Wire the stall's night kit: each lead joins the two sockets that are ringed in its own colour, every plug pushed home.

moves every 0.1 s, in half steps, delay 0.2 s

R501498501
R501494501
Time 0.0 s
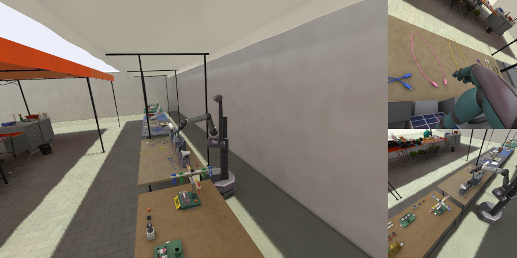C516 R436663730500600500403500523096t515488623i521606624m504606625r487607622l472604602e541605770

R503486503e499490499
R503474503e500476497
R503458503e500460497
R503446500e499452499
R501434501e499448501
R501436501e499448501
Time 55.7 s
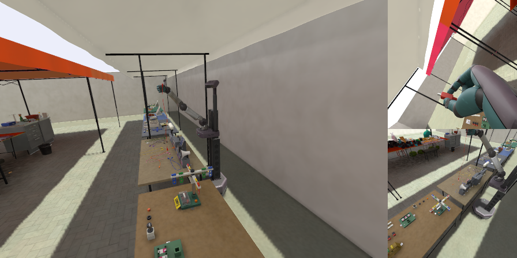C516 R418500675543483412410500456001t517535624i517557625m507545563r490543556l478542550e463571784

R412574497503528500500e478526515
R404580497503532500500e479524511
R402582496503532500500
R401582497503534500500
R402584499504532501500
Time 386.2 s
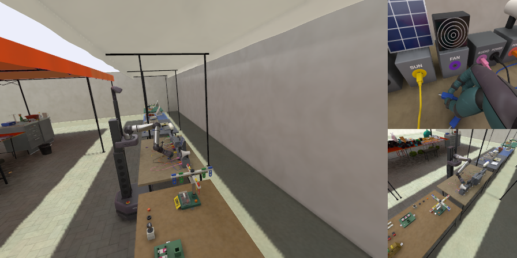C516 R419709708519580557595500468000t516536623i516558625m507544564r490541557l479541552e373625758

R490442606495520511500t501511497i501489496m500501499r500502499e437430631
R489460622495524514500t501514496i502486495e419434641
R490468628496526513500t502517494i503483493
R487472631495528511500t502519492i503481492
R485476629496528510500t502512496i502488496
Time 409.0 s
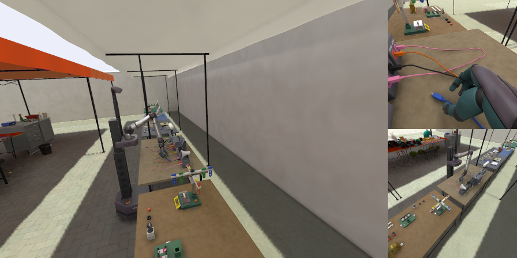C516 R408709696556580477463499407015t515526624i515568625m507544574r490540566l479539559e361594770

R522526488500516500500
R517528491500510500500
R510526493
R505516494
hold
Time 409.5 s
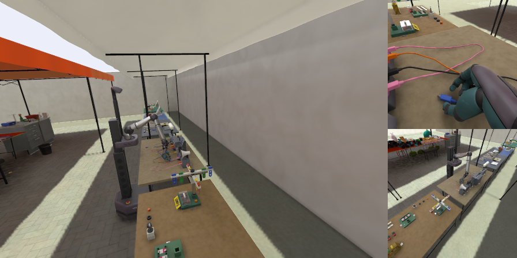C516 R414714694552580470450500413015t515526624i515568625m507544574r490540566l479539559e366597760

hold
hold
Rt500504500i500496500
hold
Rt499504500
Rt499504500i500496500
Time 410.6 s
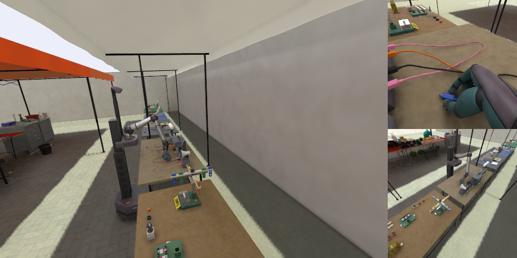C516 R414716693552580469450500414005t517532625i516561625m507544574r490540566l479539559e367599759

Rt498503499i500499500
Rt499513496i502489496m500500498r500500499l500500499
Rt501522491i504479491m500500497r500500497l500500497
Rt502528488i505473487m500500497
Rm500500497r500500497l501501497
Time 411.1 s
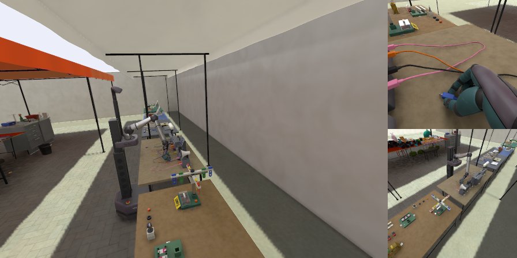C516 R414716693552580469450500414001t517535625i516558625m507544573r490540565l479539559e367600760

R496496499m500500497r500500497l501501498
R494482500m500500497l501501498
R492462503t502526489m500500497r500500497l500500498e486466506
R489436509t501518493i502482492m500500497l500500498e475444506
R484418520500498500500t501512496i501488495m500500497r500501497l500500498e462426511
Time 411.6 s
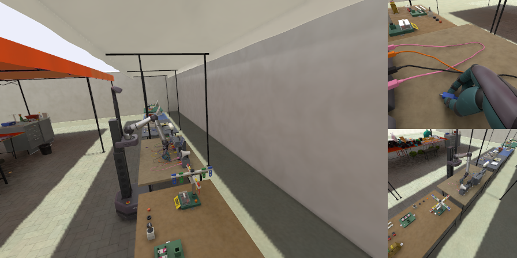C516 R414715693552580469450500414000t516537624i517558625m507544568r490540561l479540555e367599760

R479412546500494500500i502488496m500500497r500501497l500501498e450418521
R475418576500490500500t501512496m500500497e442420536
R473434604500486500500i502487495m500501498r500501498l500501499
R472450620500484500500t502515495i503483494m500501498l500501499
R471460624500484500500t502518493i504481492r499502499
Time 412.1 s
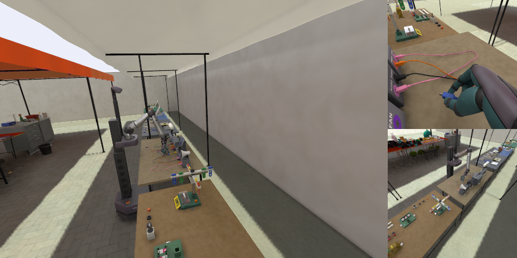C516 R410699702553580472453500412000t516536624i516558625m507544564r490541557l478541552e358584763

R473464625500484500500t502521492i504479491
R473466625500482500500t502524490i503476489
R473468628500482500500t502519492i500480491e443468543
R473472628500482500500t503512496i499487495e445474541
R473476628500482500500i501488495e449480540
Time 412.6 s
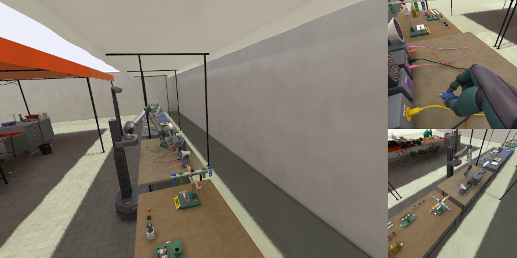C516 R405690729556580478464500407000t515537624i519558625m507545562r490543556l478542551e346573773

R473480628500482500500i502488496
R471484630500482500500
R473488631500482500500
R473494631500482500500
R474498630501482501500
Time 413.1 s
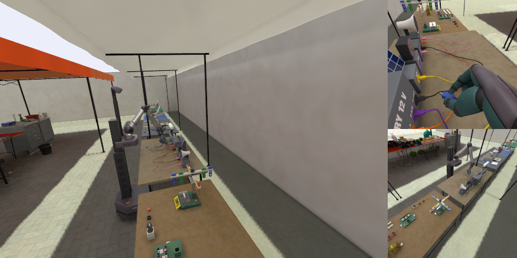C516 R399686755559580485476500403001t517536624i516558625m507545562r490543556l478542551e335569781

R473502628501482501500e473512543
R473506628501482499500
R471510630501480499500
R473514631500480500500
R473518628500482500500t500512496i502487495
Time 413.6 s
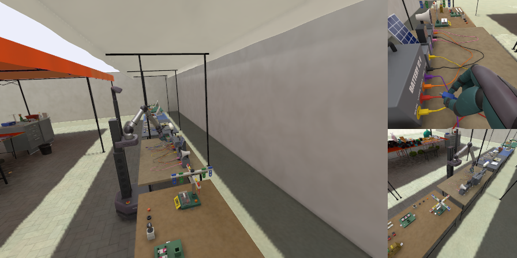C516 R393686786560580494490500400001t518536624i516558625m507545562r490543556l478542551e329570789

R474522627500482500500
R474528627501482499500
R474532627503482500500e482552554
R473534625501482501500
R474536624500482500500
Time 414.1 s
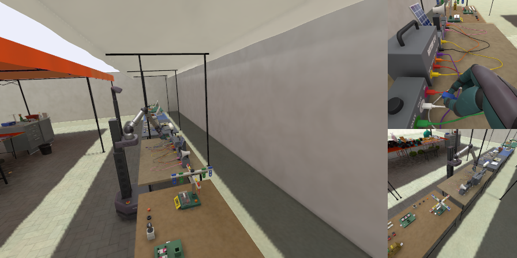C516 R388691815560580502504499400001t517536624i516558625m507545562r490543556l478542551e326578799

R475538622500482500500
R479540618501482499500
R489538608501484499500
R508538585501488499500
R524538559501492501500
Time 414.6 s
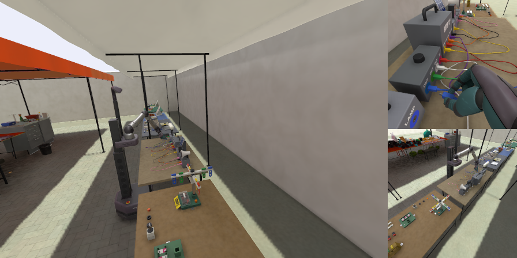C516 R383699842559580510517499401001t517536624i516558625m507545562r490543556l478542551e322591810

R533532532
R530522515
R517510505
hold
R501498499
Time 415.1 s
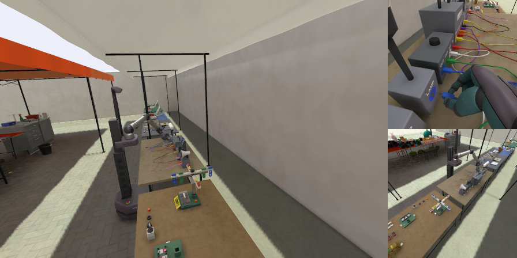C516 R387706853559580512521500402001t517536624i516558625m507545562r490543556l478542551e324604815

hold
hold
R500498497
hold
hold
R500498494
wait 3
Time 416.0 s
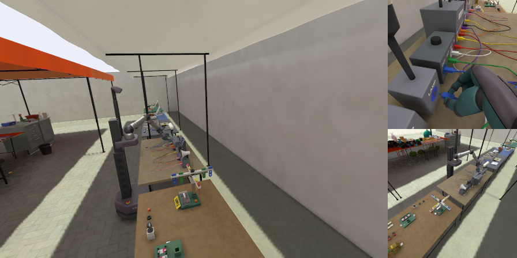C516 R388706853559580513521500402001t517536624i516558625m507545562r490543556l478542551e325605815

R500496500500496500500
R504496501500492500500e492498503
R506496503500488500500
R506496503500488500500
R506496503
R507498501
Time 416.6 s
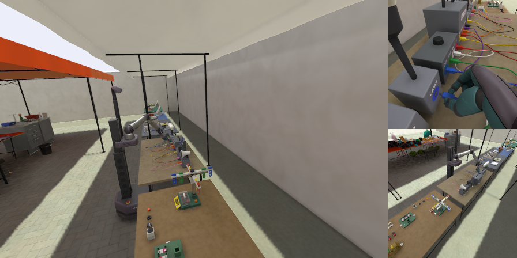C516 R389706853558580515525500403001t517536624i516558625m507545562r490543556l478542551e324604815

R508500500
R508500500
R508498500
R509496503501500499500
R510496501
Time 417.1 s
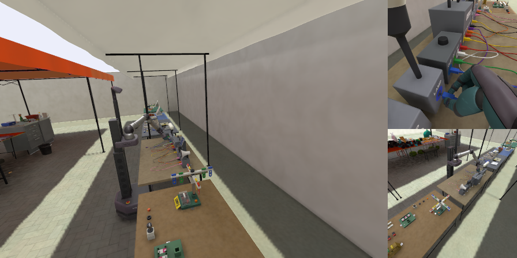C516 R391706854557580517528500404001t517536624i516558625m507545562r490543556l478542551e324604815

R511496502t502514496i503484494
Rt503516494i504481492
Rt503519493i504478491
Rt503522492i504476489
Rt503524490i503473487
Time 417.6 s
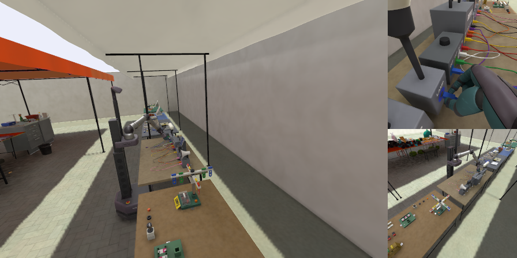C516 R392706854558580517528500404000t516537624i517558625m507545562r490543556l478542551e325605815

R504498501t504526489i505472486
hold
R504498501t504527487i506471485
R510498501t504528487
R511498502i506470485
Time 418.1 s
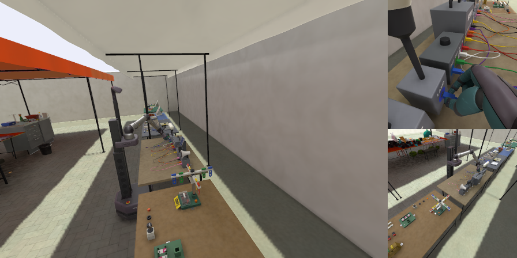C516 R392706854558580517528500404000t516537624i516558625m507545562r490543556l478542551e325605815

R514498502i506471485
R514498505
R516498507
R516498507
Rt506526488i506470485
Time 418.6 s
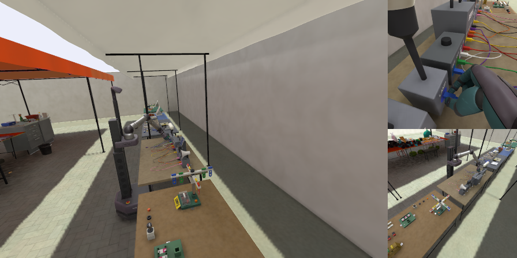C516 R393706855558580516528500404000t515538624i516558625m507545562r490543556l478542551e326606815

Rt504528487
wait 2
R504498498
R497498494
R496498493
R497498494
